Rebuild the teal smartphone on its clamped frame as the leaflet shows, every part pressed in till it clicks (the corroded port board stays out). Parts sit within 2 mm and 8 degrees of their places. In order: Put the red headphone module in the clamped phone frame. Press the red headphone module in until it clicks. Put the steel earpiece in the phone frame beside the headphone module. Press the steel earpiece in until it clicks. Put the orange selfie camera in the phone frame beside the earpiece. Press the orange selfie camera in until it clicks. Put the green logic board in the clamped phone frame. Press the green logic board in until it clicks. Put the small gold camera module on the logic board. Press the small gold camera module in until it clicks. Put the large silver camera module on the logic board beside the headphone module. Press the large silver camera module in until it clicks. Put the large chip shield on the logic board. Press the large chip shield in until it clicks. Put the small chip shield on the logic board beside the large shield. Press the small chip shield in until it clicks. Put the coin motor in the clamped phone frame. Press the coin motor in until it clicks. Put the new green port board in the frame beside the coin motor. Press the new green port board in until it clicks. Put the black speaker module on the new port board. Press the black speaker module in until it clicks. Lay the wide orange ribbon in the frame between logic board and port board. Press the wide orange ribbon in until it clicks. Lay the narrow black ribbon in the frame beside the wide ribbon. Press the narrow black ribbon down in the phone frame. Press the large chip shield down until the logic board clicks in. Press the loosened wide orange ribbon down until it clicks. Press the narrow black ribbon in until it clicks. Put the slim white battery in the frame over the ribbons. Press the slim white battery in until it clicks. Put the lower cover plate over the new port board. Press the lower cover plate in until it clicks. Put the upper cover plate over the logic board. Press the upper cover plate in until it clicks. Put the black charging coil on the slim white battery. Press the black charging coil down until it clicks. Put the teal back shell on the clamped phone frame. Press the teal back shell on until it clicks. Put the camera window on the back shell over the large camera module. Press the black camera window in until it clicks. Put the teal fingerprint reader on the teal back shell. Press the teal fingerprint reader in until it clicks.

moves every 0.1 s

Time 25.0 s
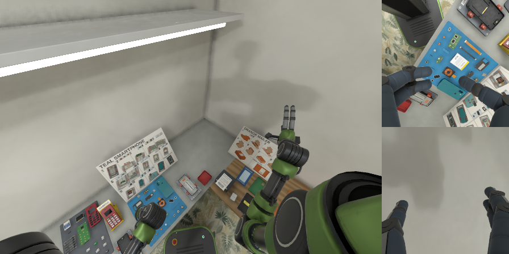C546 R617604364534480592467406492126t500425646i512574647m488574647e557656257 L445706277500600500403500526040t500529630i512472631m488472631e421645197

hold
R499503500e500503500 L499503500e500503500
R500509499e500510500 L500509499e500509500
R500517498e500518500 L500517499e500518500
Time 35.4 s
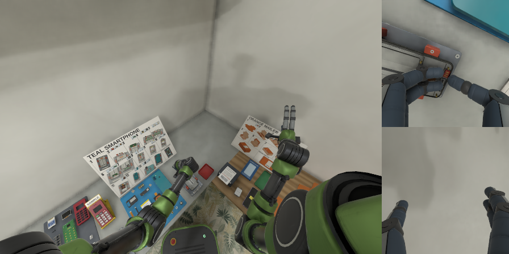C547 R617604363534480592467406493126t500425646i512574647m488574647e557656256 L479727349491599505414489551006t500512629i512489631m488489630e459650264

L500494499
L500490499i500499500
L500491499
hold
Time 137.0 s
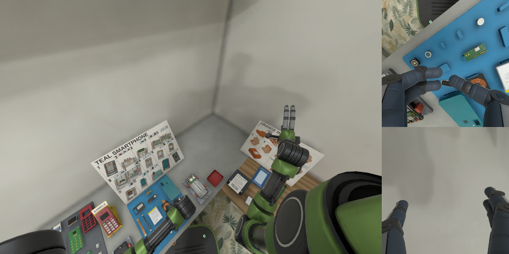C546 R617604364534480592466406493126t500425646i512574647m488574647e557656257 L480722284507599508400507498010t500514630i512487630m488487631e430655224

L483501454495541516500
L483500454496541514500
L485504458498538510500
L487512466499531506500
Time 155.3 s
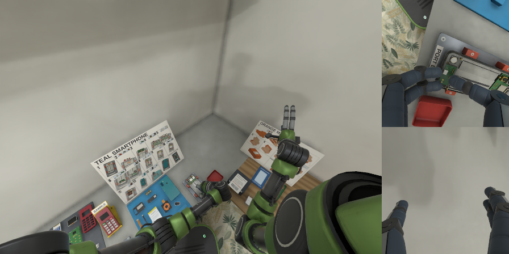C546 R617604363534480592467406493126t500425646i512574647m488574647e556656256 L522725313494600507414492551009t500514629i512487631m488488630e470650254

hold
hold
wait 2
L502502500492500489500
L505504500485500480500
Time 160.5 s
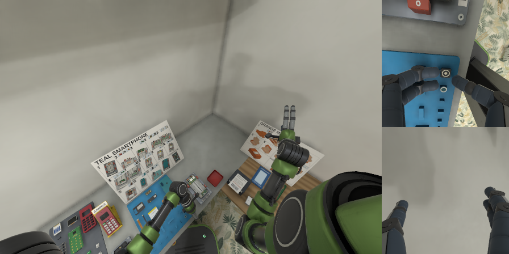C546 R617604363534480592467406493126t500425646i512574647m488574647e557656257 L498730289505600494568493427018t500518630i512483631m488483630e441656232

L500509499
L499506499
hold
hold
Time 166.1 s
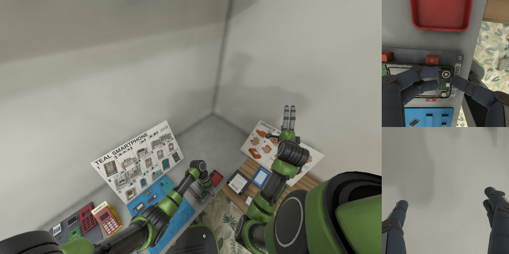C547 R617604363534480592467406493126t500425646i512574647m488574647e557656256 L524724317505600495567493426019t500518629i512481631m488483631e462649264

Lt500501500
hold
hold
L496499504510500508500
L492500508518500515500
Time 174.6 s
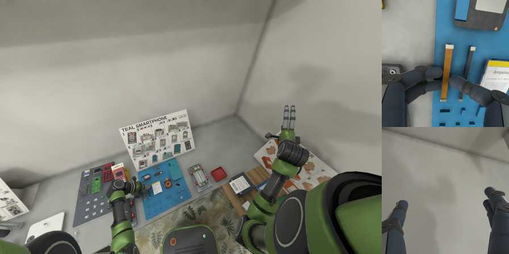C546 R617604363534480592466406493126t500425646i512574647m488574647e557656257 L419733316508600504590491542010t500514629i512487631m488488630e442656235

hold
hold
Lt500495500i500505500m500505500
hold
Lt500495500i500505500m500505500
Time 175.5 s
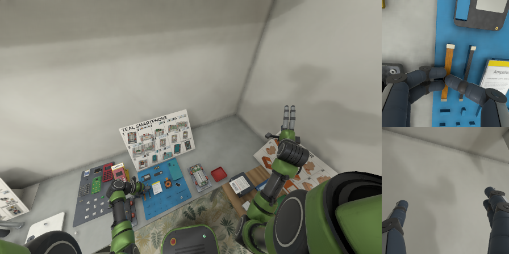C546 R617604363534480592466406493126t500425646i512574647m488574647e557656257 L419733316508600504590491542000t500508630i512492631m488492631e442656235

L500491500t500498498i500503498m500503498
L500489500i500503499m500503499
L500487499
L500488499
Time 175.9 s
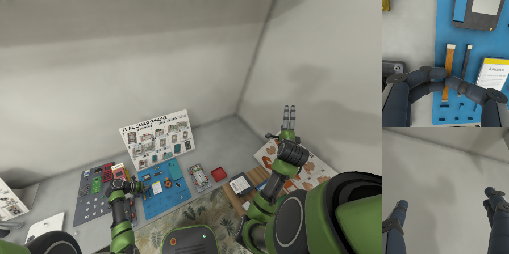C546 R617604363534480592466406493126t500425646i512574647m488574647e557656257 L419730316508600504590491542000t500508629i512494630m488494630e443656234

hold
hold
hold
hold
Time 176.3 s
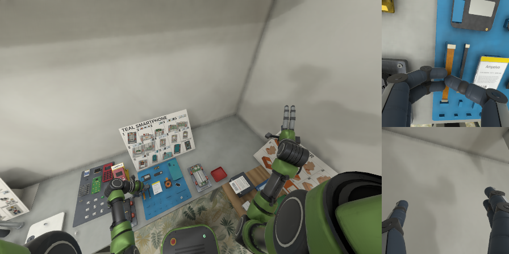C546 R617604363534480592466406493126t500425646i512574647m488574647e557656257 L419728316508600504590491542000t500508629i512494630m488494630e443656234

L511489503
L525481506
L544481511
L558489514500501499500
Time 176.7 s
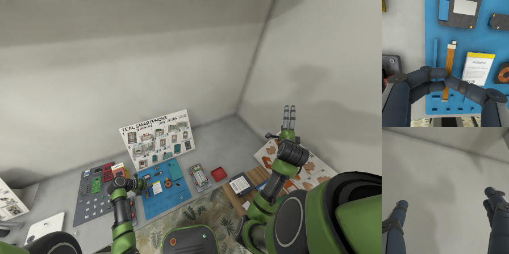C546 R617604363534480592466406493126t500425646i512574647m488574647e557656257 L426723317508600504590491542000t500507628i512494630m488494630e444656232

L566496517
L569499518
L570500517
L570500517
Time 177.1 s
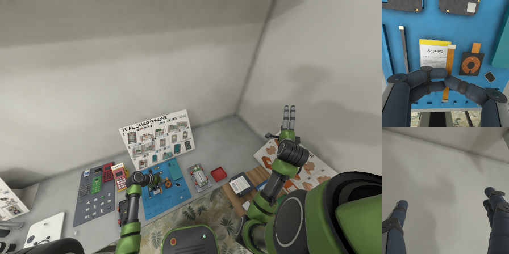C546 R617604363535480592466406493126t500425646i512574647m488574647e557656257 L449722324508600503591491541000t500507628i512494630m488494630e443656230

L570500517
L571500518
L571499519
L571499518
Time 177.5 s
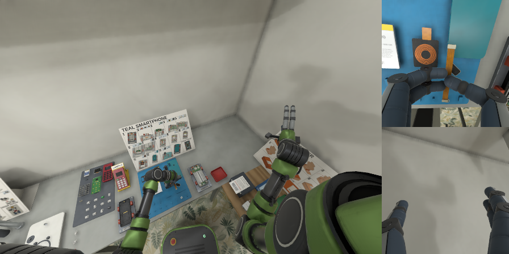C546 R617604363535480592466406493126t500425646i512574647m488574647e557656257 L473723330508600503591491541000t500507628i512494630m488494630e442656235

L570499518
L570499518
L570500518500500500500
L569500518
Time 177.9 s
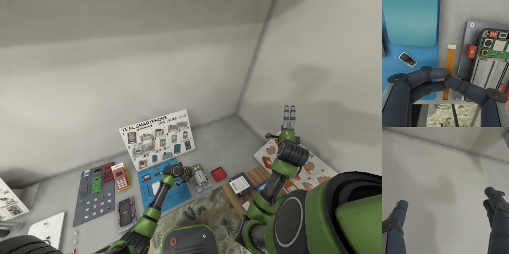C546 R617604363535480592467406493126t500425646i512574647m488574647e557656256 L497723336508600503591491541000t500507628i512494630m488494630e447655246

L558502515
L543504511
L525504506
hold
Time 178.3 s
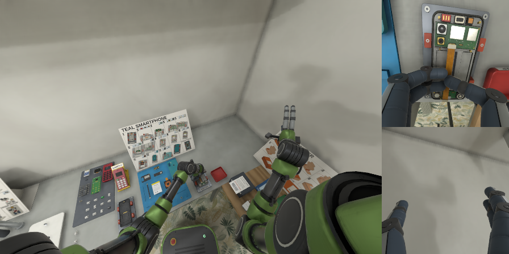C547 R617605363535481592467406493126t500425646i512574647m488574647e556656256 L513724340508600503591492541000t500507628i512495630m488494630e453653256

hold
Lt500499500
hold
hold
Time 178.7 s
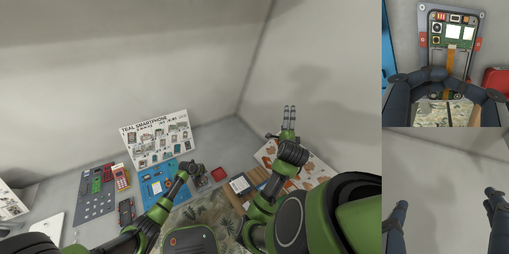C546 R617604363534480592467406493126t500425646i512574647m488574647e557656256 L514724341508600503591491541000t500506628i512495630m488495630e454653256

L498503499
L496507500
L496509500
L497507500
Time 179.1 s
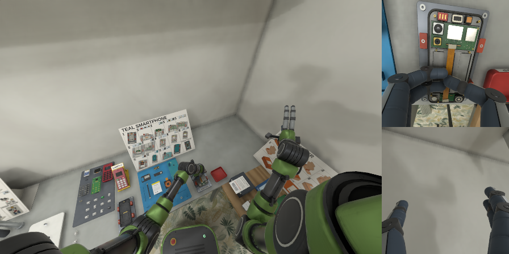C546 R617604363534480592467406493126t500425646i512574647m488574647e557656256 L513726341508600503591491541000t500506628i512495630m488495630e454653257

L499504499
L499502499
hold
hold
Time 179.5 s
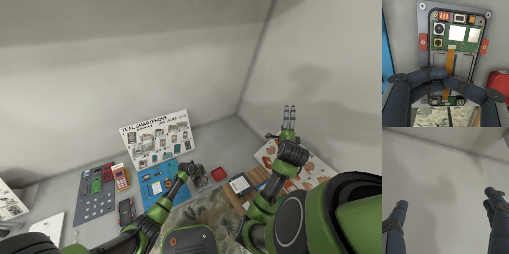C546 R617604363534480592467406493126t500425646i512574647m488574647e557656256 L513727341508600503591491541000t500506628i512494630m488494630e454653257

Lt500502501i500499500m500499500
Lt500506501i500495500m500495500
Lt500508501i500493500m500493500
Lt500508501i500493500m500493500
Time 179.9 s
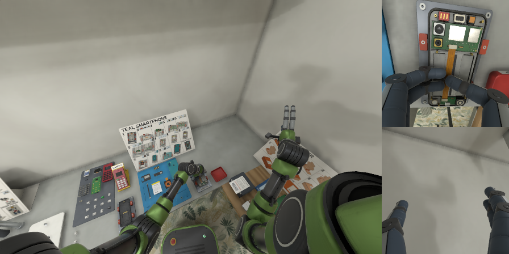C546 R617604363534480592467406493126t500425646i512574647m488574647e557656256 L513727341508600504591491541002t500510628i512491630m488491630e454653257

Lt500506502i500494501m500494501
L499499499t500504501i500494501m500494501
L499494499i500494501m500494501
L499490499t500501500
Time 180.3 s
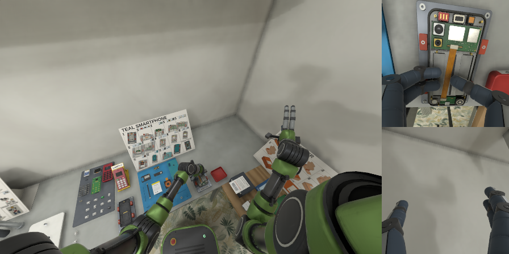C546 R617604363534480592467406493126t500425646i512574647m488574647e557656256 L513727341508600503591491541015t500516630i512485630m488485630e454653257

L499490499i500498500m500498500
Li500501500m500501500
Li500502500m500502500
Li500502500m500502500
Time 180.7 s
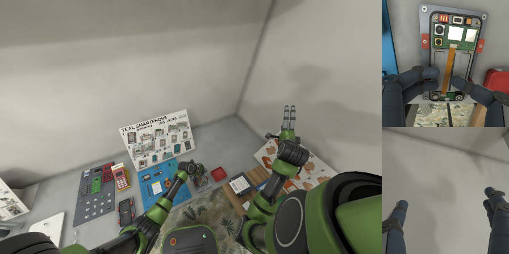C546 R617604363534480592467406493126t500425646i512574647m488574647e557656256 L513724341508600503591491541015t500517630i512484631m488484631e453653256

hold
Lm500501500
hold
L499499501
L494499510498500506500
L489499520495500512500
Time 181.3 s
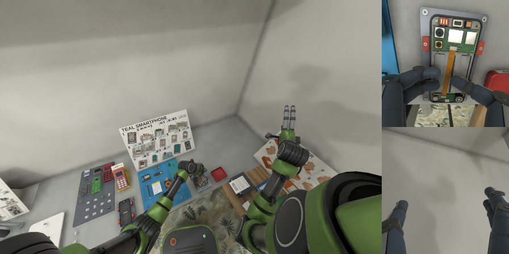C546 R617604363534480592467406493126t500425646i512574647m488574647e557656257 L512725343505600502591495541015t500517630i512485631m488485631e454653257

L484499528492500517500
L483500528492500517500
L488502520494500513500
L493505510
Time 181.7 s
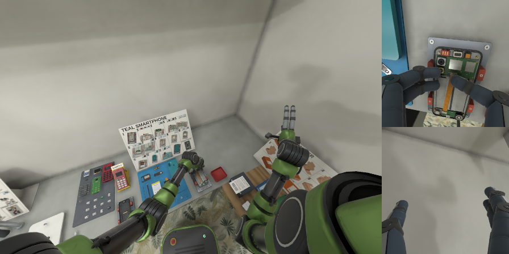C547 R617605363534481592467406493126t500425646i512574647m488574647e556656256 L507725351487599494590514541015t500517630i512485631m488485631e460647270

hold
hold
L498500498
L497500498
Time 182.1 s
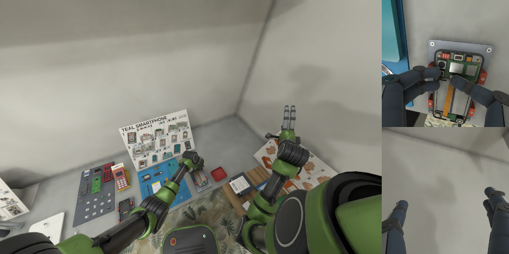C546 R617604363534480592467406493126t500425646i512574647m488574647e557656256 L507726351486599494590515540014t500516629i512485631m488485631e461646273

L496500498
L496500497
hold
hold
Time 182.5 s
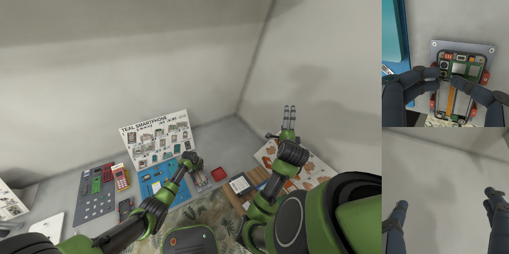C547 R617604363534480592467406493126t500425646i512574647m488574647e557656256 L506726351486599494590515540014t500516629i512485631m488485631e460647272

L498497499
L500493499t500499500
L506491501
L513491501t500499500
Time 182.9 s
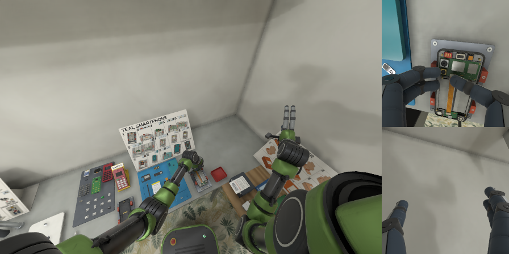C547 R617604363534480592467406493126t500425646i512574647m488574647e557656256 L507724351486599494590515541014t500516629i512485631m488485631e461647271

L512494501t500501500
L507496500t500501500
L502498500
hold
hold
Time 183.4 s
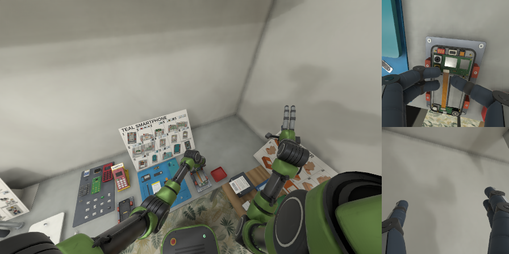C547 R617604363534480592467406493126t500425646i512574647m488574647e557656256 L509723351486599494590516540014t500516629i512485631m488485631e462646273

hold
L501500488
L502502476
L503504467
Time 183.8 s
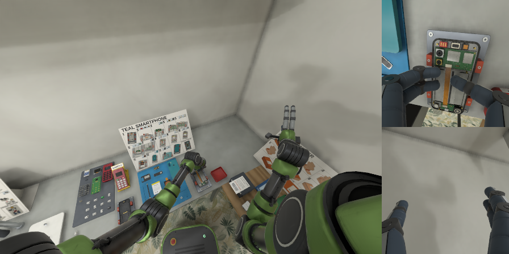C547 R617605363534481592467406493126t500425646i512574647m488574647e556656256 L510724347486599494590515540014t500516629i512485631m488485631e461647270

L503506467
L502507476
L501508487
L501507496
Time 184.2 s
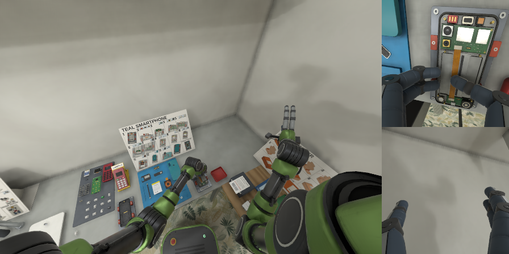C546 R617604363534480592467406493126t500425646i512574647m488574647e557656257 L511726340486599494590515540014t500516629i512485631m488485631e459650264

L500507499
L499505499
L498505499
L498505498t500502503
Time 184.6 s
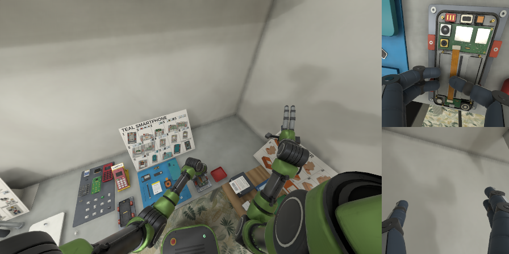C546 R617604363534480592467406493126t500425646i512574647m488574647e557656257 L511727340486599494590515540012t500514627i512485631m488485631e459650264

Lt500503503
Lt500504504
hold
Lt500505504
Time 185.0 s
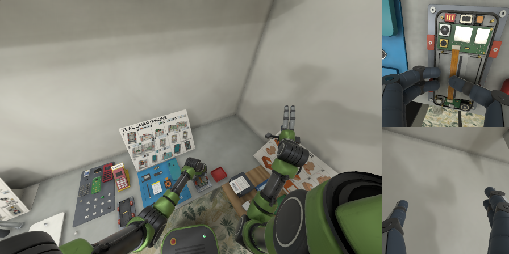C546 R617605363534480592467406493126t500425646i512574647m488574647e557656257 L511727340487599494590515541012t500514628i512485631m488485631e460650264

Lt500506504
L497498498t500506505
L497487498t500507505
L492481497500500500500t500501501i500501499m500501499
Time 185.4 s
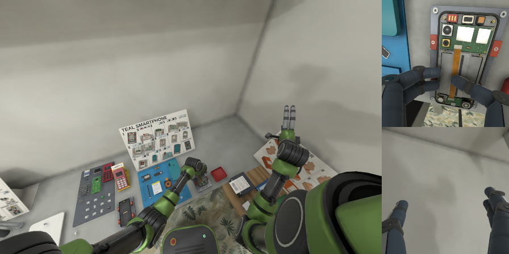C546 R617604363534480592467406493126t500425646i512574647m488574647e557656256 L511725340486599494590515540016t500518632i512485631m488485631e459650263

L482482495501500499500t500491494i500506497m500506497
L464489490501500498500t500483488i500511494m500511494
L447495486501500497500t500497500i500502501m500502501
L434498483502499496500t500499501i500501501m500501501
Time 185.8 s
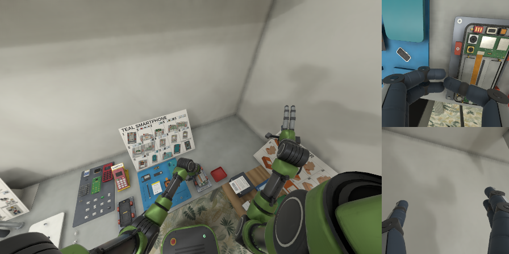C547 R617604363534480592467406493126t500425646i512574647m488574647e556656256 L498721337489599495591512541000t500508626i512491628m488491628e453653256

L429500481502500495500t500496499i500504499m500504499
L428500481502500495500t500503503i500499502m500498502
L428500481502500495500
L428500481502500496500t500506504
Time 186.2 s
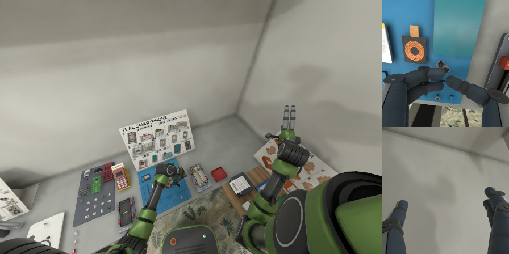C546 R617604363534480592466406493126t500425646i512574647m488574647e557656256 L474722331496600498591505541003t500510629i512490630m488490630e444656242

L428501481503500496500i500498501
L429501482503500496500
L429501482502500496500
L428500482502500496500
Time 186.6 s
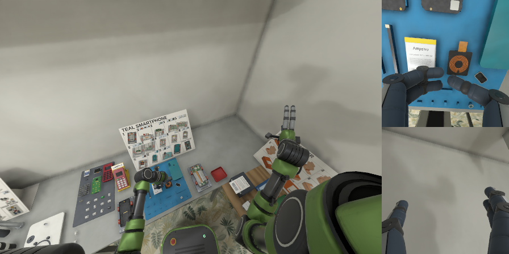C546 R617604363534480592466406492126t500425646i512574647m488574647e557656257 L450722325502600501591498541005t500512629i512489631m488489631e443656233

L428501481502500496500
L435506483502500496500
L447514486
L464517491501500499500
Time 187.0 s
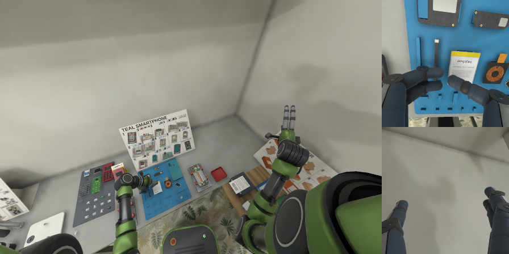C546 R617604363534480592466406493126t500425646i512574647m488574647e557656257 L429725320507600503591493541005t500512629i512489631m488489631e444656232

L481512495500500500500
hold
hold
L500500499
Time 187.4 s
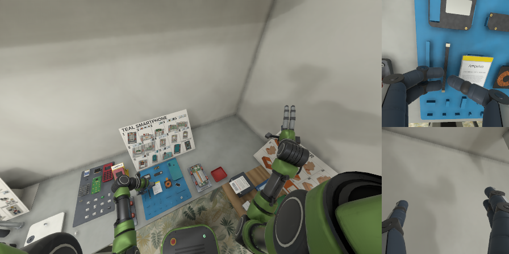C546 R617604363534480592466406493126t500425646i512574647m488574647e557656257 L426727319507600503591492541005t500512629i512489631m488489631e443656234

hold
L500501499
L500508499
L500514499
L500516499
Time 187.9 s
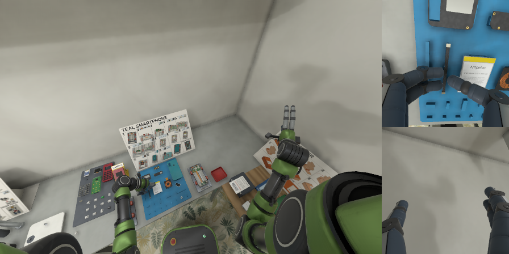C546 R617604363534480592466406493126t500425646i512574647m488574647e557656257 L426729319507600503591493541005t500512629i512489631m488489631e443656234

L500513499
L500509499
L500506499
hold
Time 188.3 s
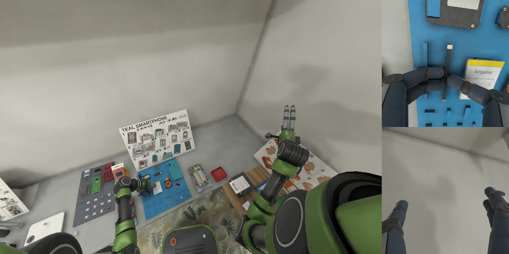C546 R617604363534480592466406493126t500425646i512574647m488574647e557656257 L426733319507600503591493541005t500512629i512489631m488489631e442656235

hold
hold
Lt500495500i500505500m500505500
hold
Lt500495500i500505500m500505500
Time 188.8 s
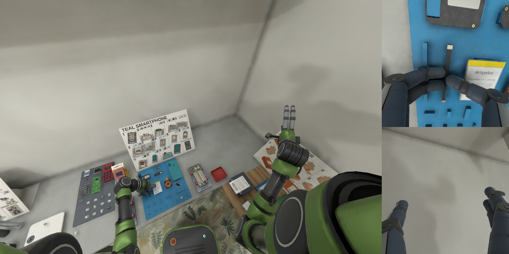C546 R617604363534480592466406493126t500425646i512574647m488574647e557656257 L426733319506600503591493541000t500509630i512492631m488492631e442656235

Lt500499499i500501499m500501499
Lt500498498i500502498m500502498
hold
L500499499t500498499i500502499
L500497499
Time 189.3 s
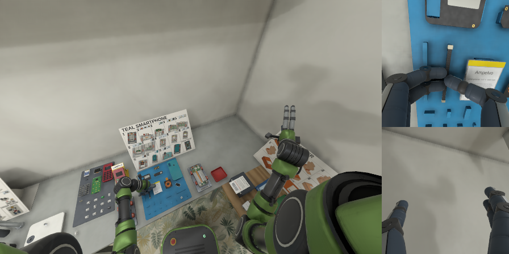C546 R617604363534480592466406493126t500425646i512574647m488574647e557656257 L426733319506600503591493541000t500507629i512493630m488493630e443656235

L500494499
L500491499
L500488499m500501500
L500487499
